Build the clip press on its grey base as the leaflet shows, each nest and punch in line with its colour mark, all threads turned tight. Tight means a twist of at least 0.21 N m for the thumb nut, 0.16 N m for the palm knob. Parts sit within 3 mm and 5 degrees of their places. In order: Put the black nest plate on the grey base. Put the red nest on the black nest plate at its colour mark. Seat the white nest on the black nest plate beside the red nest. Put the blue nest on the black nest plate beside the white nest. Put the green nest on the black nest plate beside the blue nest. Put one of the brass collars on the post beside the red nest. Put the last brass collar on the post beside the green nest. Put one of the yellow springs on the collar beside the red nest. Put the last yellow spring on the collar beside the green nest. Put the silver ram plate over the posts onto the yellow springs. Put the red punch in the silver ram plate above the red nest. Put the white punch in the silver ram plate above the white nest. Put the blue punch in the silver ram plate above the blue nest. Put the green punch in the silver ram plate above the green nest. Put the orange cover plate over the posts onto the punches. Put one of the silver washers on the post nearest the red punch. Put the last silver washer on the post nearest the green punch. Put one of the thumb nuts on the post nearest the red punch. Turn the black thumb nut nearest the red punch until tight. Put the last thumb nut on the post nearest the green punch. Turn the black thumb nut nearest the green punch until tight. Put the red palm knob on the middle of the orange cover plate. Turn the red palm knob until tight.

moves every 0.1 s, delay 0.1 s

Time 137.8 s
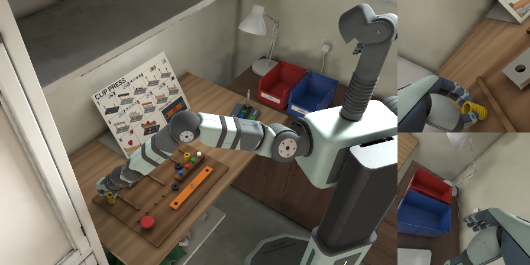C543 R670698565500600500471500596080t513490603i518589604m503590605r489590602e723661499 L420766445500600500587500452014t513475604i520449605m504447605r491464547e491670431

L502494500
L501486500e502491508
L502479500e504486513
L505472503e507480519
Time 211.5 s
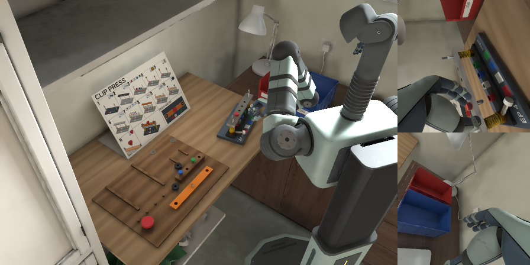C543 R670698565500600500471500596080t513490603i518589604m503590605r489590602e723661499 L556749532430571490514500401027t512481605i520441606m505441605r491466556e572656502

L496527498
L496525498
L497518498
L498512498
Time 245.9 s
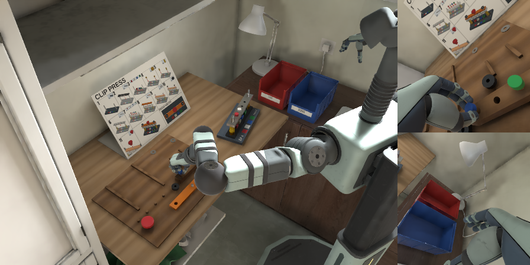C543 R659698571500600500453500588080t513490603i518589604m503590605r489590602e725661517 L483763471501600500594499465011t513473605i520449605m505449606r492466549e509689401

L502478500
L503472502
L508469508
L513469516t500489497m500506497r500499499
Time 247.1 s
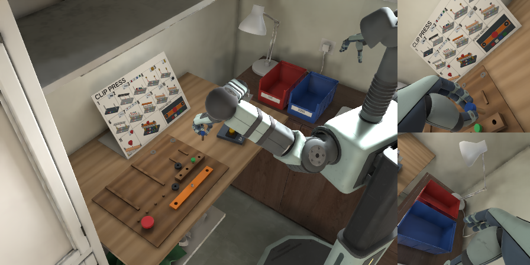C543 R659698571500600500453500588080t513490603i518589604m503590605r489590602e725661517 L506739502500600500593500462010t513472604i520449605m505449605r492464547e516655438

L534488542501502500500
L534488543500502500500t500488496i499505498m499507497
L533489542t500486495i499506498m499508497e534490540
L533489542500502499500t500488496i499505498m500507497e536492538
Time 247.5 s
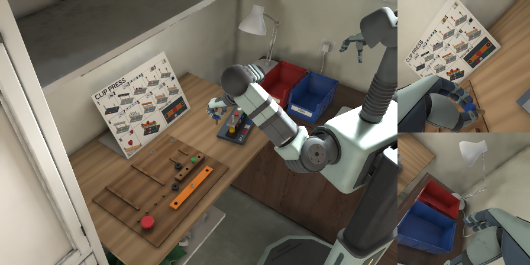C543 R660698571500600500453500588080t513490603i518589604m503590605r489590602e725661517 L521734520501600500592499460011t513473604i520449605m505449605r492464547e527649457

L533488542501502500500t501486495i499506498m500508496e535497535
L533488541501502500500m500509496e533503533
L532489540t501487496m500508497
L531489541501502500500t500489496i499505499m500507497
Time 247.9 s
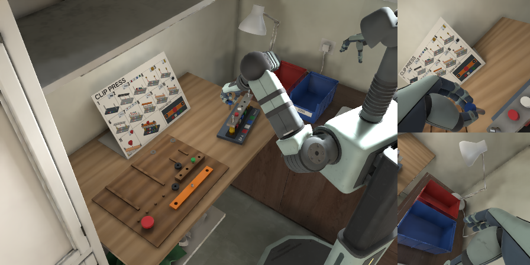C543 R660698571500600500453500588080t513490603i518589604m503590605r489590602e725661517 L535730538501600500591499458010t513472604i520449605m505449605r492464547e542647471

L528494536t500489497i499504499
L525500531t500490497
L518509522500501500500t500489497
L511516514t500489497i500504499m499506498
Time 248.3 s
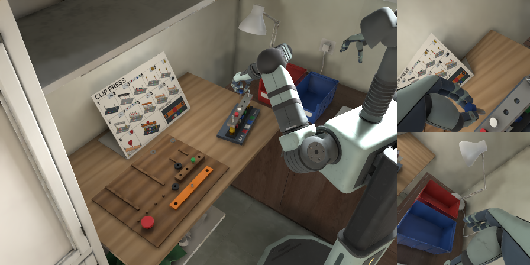C543 R660698571500600500453500588080t513490603i518589604m503590605r489590602e725661517 L546728553501600501590500456011t513473604i519449605m506449605r492464547e556651482

L505521506m499507497
L501521501
L500517499t500490497m500507497
L500512498
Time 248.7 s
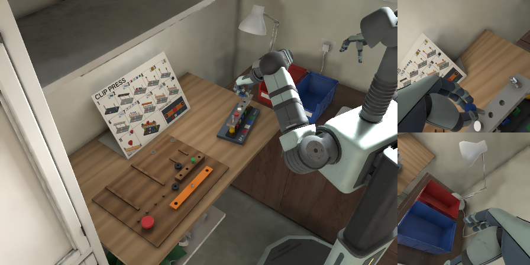C543 R660698571500600500453500588080t513490603i518589604m503590605r489590602e725661517 L548737556501600500590500456011t513473604i520449605m505449605r492464547e560657487

L500506498
L499502498
hold
hold
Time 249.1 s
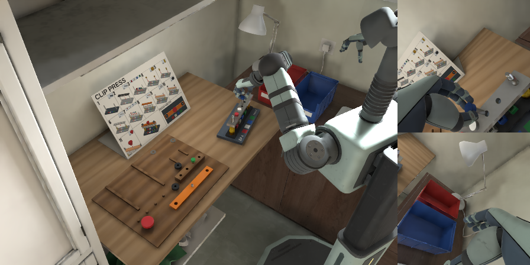C543 R660698571500600500453500588080t513490603i518589604m503590605r489590602e725661517 L548740556501600501590500456011t513473604i520449605m505449605r492464547e559659488

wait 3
L499499498
hold
hold
L499499498
L499501498
L500503499499500500500
L500505499498500500500
L500505499
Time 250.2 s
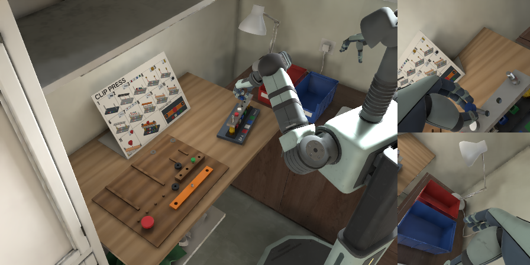C543 R660698571500600500453500588080t513490603i518589604m503590605r489590602e725661517 L548740556501600500590499456011t513473604i520449605m505449605r492464547e560660489

L500505499
L500505499
L500506498
L500506498
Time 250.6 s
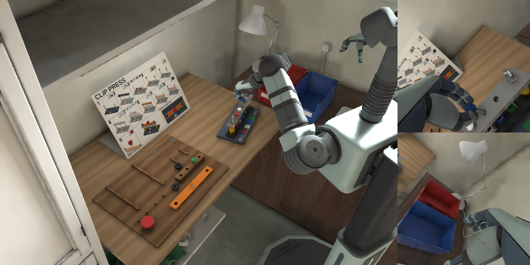C543 R660698571500600500453500588080t513490603i518589604m503590605r489590602e725661517 L548743556501600499590499456011t513473604i520449605m505449605r492464547e560661490

L500505498
L499505499
L499505498
L499505498
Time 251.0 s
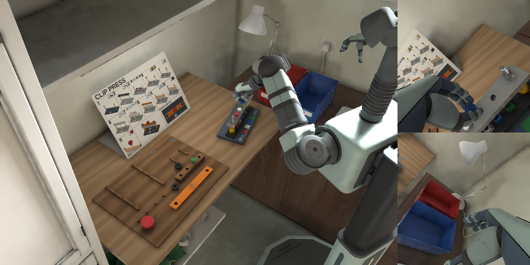C543 R660698571500600500453500588080t513490603i518589604m503590605r489590602e725661517 L548746556501600499590499456011t513473604i520449605m505449605r492464547e560663490

L500505498
L500506499
L499506499
L499505498
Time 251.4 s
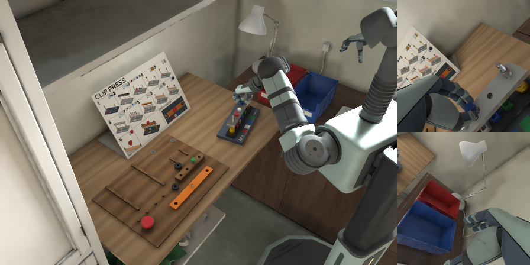C543 R660698571500600500453500588080t513490603i518589604m503590605r489590602e725661517 L548748556501600499590499456011t513473604i520449605m505449605r492464547e560664491

L499505498
hold
Lt501491498m500506498
Lt500496499i499502499m500502499
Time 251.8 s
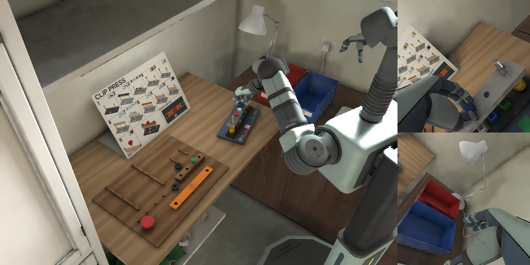C543 R660698571500600500453500588080t513490603i518589604m503590605r489590602e725661517 L548750556501600499590499456011t513473604i520450605m505449605r492464547e560665491

Lt500500499i500499500m500499500
Lt500500499
L500500498t500501500i500499500m500499500
Li500499500m500499500
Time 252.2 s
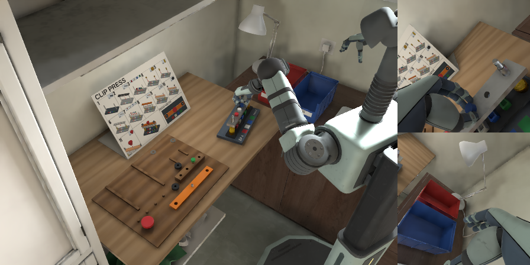C543 R660698571500600500453500588080t513490603i518589604m503590605r489590602e725661517 L548750556500600499590499456014t513475604i520448605m505448606r492464547e560665491

Lt500502500i500497500m500498500
Lt500505500i500494500m500494500r500501502
Lt500505500i500494500m500494500r500502505
Lr500502505
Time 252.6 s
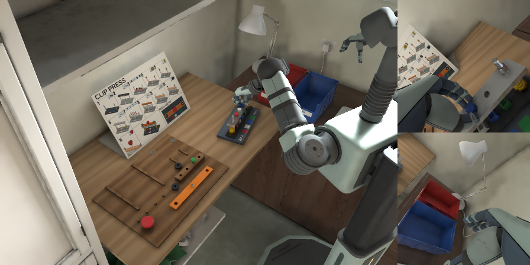C543 R660698571500600500453500588080t513490603i518589604m503590605r489590602e725661517 L548750556500600499590499456021t513478604i520444605m505444606r492464548e560665491

Lr500502505
Lr500501504
Lr500500503
hold
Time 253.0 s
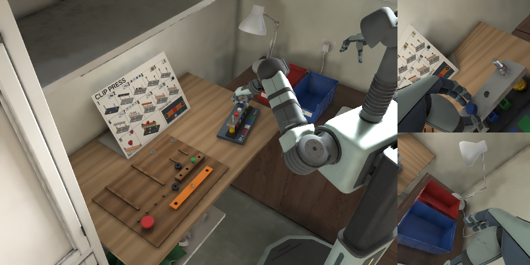C543 R660698571500600500453500588080t513490603i518589604m503590605r489590602e725661517 L548750556500600499590499456026t513480605i520441605m505441606r492467554e560665491

Lr500500501
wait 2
L499492498
L499483498
L499470497
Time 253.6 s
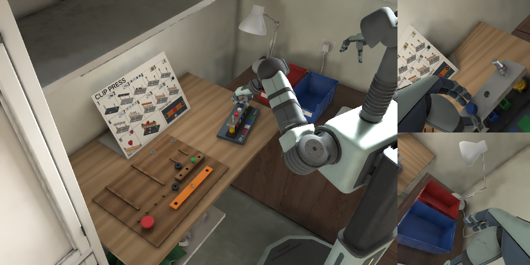C543 R660698571500600500453500588080t513490603i518589604m503590605r489590602e725661517 L548749556500600499590499456027t513481605i520441605m505441606r492466555e560664491

L497462495
L492466487
L484475478e480482482
L476489468e469485477
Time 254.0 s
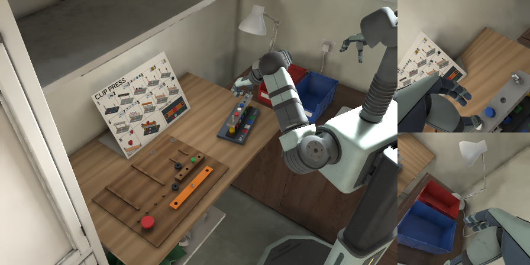C543 R660698571500600500453500588080t513490603i518589604m503590605r489590602e725661517 L547736554500600499590499456027t513481605i520441605m505441606r492466555e558656486

L470501461500501500500
L467507456
L467507455501501500500
L468507455
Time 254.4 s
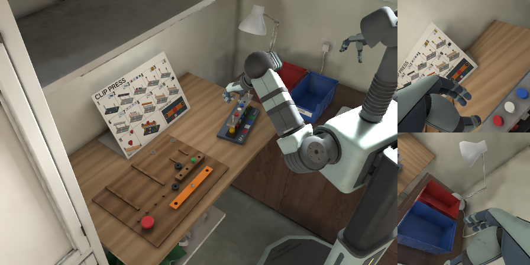C543 R659698571500600500453500588080t513490603i518589604m503590605r489590602e725661517 L535735539500600499589499455027t513481605i520441605m505441606r492466555e544650475

L468507455500501499500
L468507456
L467507456500501500500
L467507455e470508456
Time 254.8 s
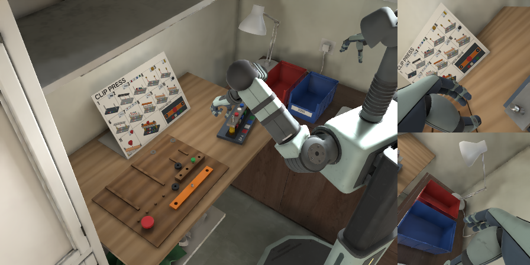C543 R660698571500600500453500588080t513490603i518589604m503590605r489590602e725661517 L520738519501600500589499454027t513481605i520441605m505441606r492466555e527649455

L467507454e471512452
L467507455
L467508456500501500500
L470509459
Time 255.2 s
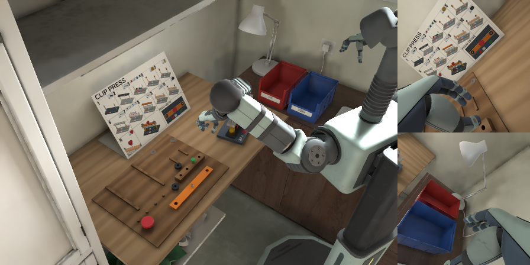C543 R659698571500600500453500588080t513490603i518589604m503590605r489590602e725661517 L506741500501600500588499453027t513481605i520441605m505441606r492466555e516655433

L474512464
L482518474
L489524484
L495528492
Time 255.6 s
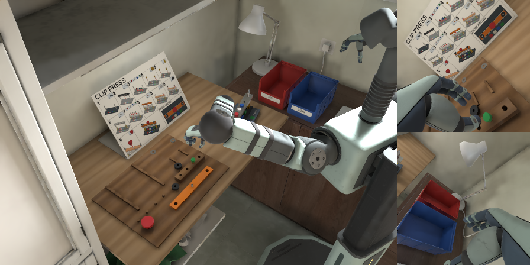C543 R659698571500600500453500588080t513490603i518589604m503590605r489590602e725661517 L497748488502600500588499452027t513481605i520441605m505441606r492466555e511664420

L499527498
L501521499e495511507
L501513499e496510503
L501505499e498505501
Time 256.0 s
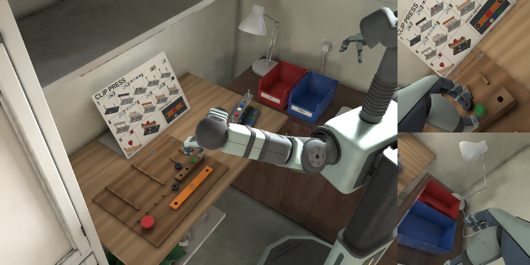C543 R659698571500600500453500588080t513490603i518589604m503590605r489590602e725661517 L496758487502600500588499452027t513481605i520441605m505441606r492466555e509667422

L501501499e499501501
Le500499501
hold
hold
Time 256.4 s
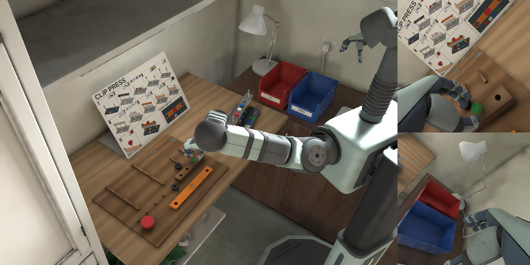C543 R659698571500600500453500588080t513490603i518589604m503590605r489590602e725661517 L496759486501600500588499452027t513481605i520441605m505441606r492466555e508669422

hold
hold
L501499500
hold
hold
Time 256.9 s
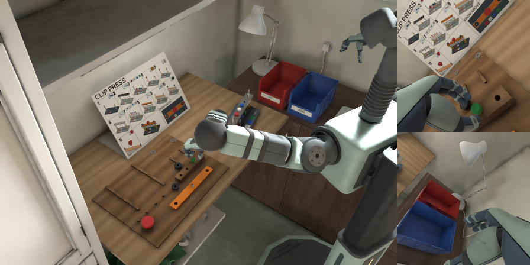C543 R659698571500600500453500588080t513490603i518589604m503590605r489590602e725661517 L496759487501600500588499452027t513481605i520441605m505441606r492466555e509669422

hold
L500501500
L499503500
L498504500501501501500
L498505500
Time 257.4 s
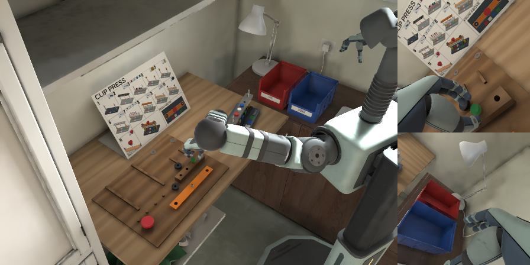C543 R659698571500600500453500588080t513490603i518589604m503590605r489590602e725661517 L496760487501600500588499452027t513481605i520441605m505441606r492466555e508669423

L499505499500500500500
L500505499
L500505499
L500505500
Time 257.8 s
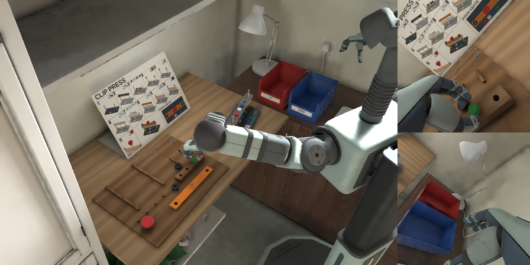C543 R659698571500600500453500588080t513490603i518589604m503590605r489590602e725661517 L495762487501600500588499452027t513481605i520441605m505441606r492466555e508670423

L500505500
L501503499
hold
hold
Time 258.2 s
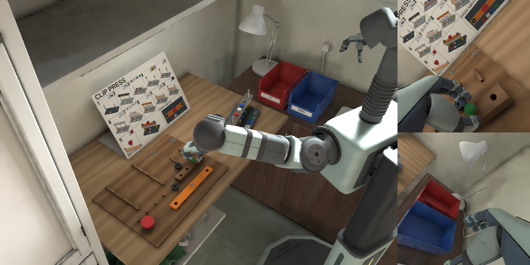C543 R659698571500600500453500588080t513490603i518589604m503590605r489590602e725661517 L495764487501600500588499452027t513481605i520441605m505441606r492466555e508671424

Lt500498500i500501500m500502500
Lt500495500i500504500m500506500
Lt500495500
Lt500495500i500505500m500506500
Lt500496500i500505500m500506500
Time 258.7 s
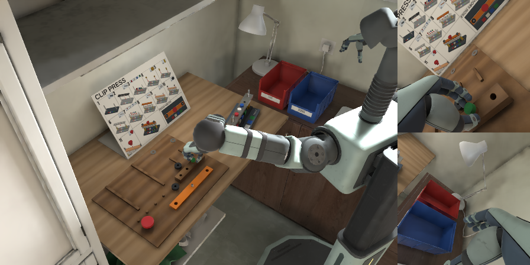C543 R659698571500600500453500588080t513490603i518589604m503590605r489590602e725661517 L495764487501600500588499452018t513476605i520445605m505446606r492466555e508671424

Lt500496500i500505500m500506500
Lt500500499i500505500m500501499
Li500505500
Lt500498500i499500500m500503499
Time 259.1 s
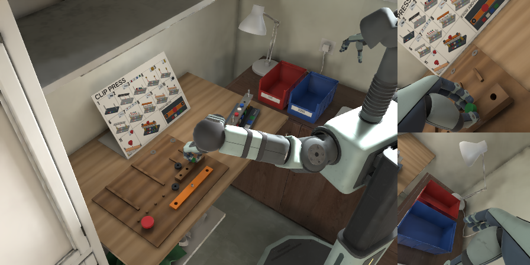C543 R659698571500600500453500588080t513490603i518589604m503590605r489590602e725661517 L495764487501600501588499452013t513475605i520450605m505449606r492466555e508671424

Lt501491498i499501499m500506498
Lt501486496i499503498m500508497r500500497
Li499505498m500507497
hold
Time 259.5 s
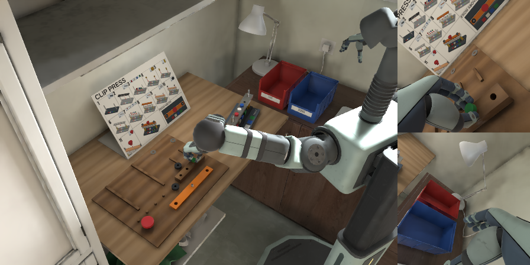C543 R659698571500600500453500588080t513490603i518589604m503590605r489590602e725661517 L495764487501600500588499452011t513474604i520450605m505450606r492466554e508671424

Lt500488497m499508497r500500498
Li499506498r500500498
Lr500500498
Lt501487496r500500498
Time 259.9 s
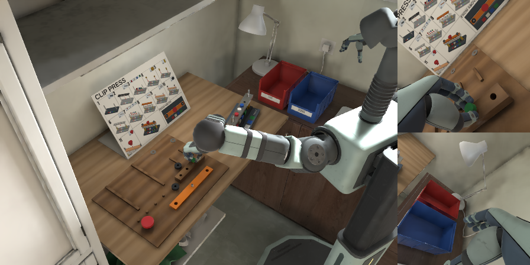C543 R659698571500600500453500588080t513490603i518589604m503590605r489590602e725661517 L495764487501600500588499452011t513473604i520450605m505450606r492466551e508671424

Lr500500498
L500497499t501486496r500499498
L500494499i499506498r500499498
L501488499
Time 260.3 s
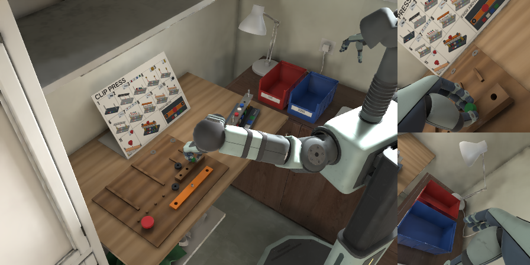C543 R659698571500600500453500588080t513490603i518589604m503590605r489590602e725661517 L495764487501600500588499452010t513473605i520450605m505450606r492466549e508671424

L501482500r500499499
L502475501
L504470504
L510469511
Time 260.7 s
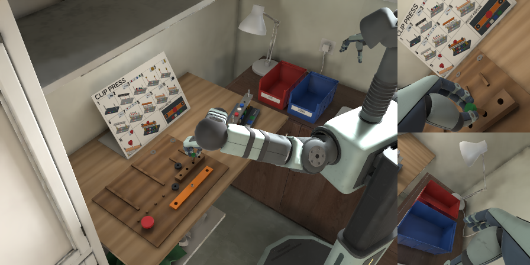C543 R659698571500600500453500588080t513490603i518589604m503590605r489590602e725661517 L496756488501600501588499452010t513473605i520450605m505450606r492465547e509668422

L515471519
L522475529
L527481536500499500500
L531485541
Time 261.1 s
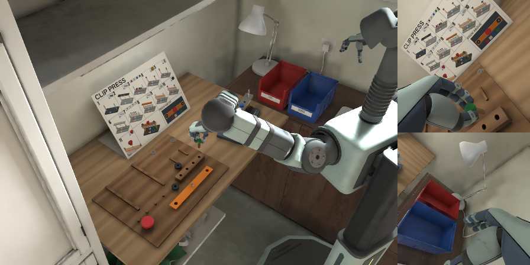C543 R659698571500600500453500588080t513490603i518589604m503590605r489590602e725661517 L502744497501600501588499452010t513473605i520450605m505450606r492465547e513658430

L534486543e523485552
L534487542t500486495m500509496r500499499e525490548
L534487542500499500500t500485495i498507498e528492546
L533488542
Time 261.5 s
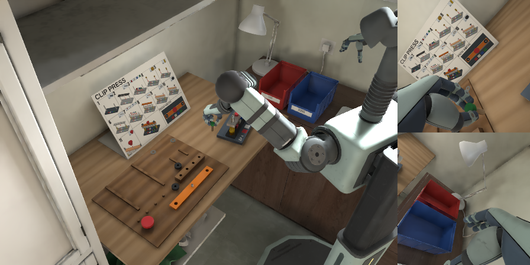C543 R660698571500600500453500588080t513490603i518589604m503590605r489590602e725661517 L516739515501600500588500453010t513473605i520450605m505450606r492464547e523650451

L533488543
L533487543
L532487542501499500500
L532487542
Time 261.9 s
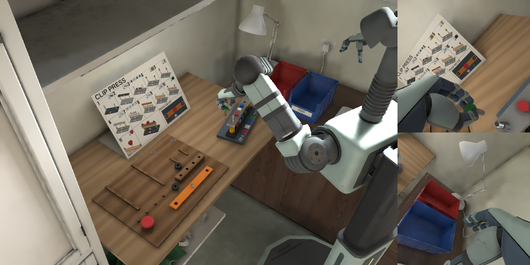C543 R660698571500600500453500588080t513490603i518589604m503590605r489590602e725661517 L530734534500600500589500454010t513473604i519450605m505450606r492464546e537649468

L532488542500499500500
L531488540
L531490540
L526495534501499500500
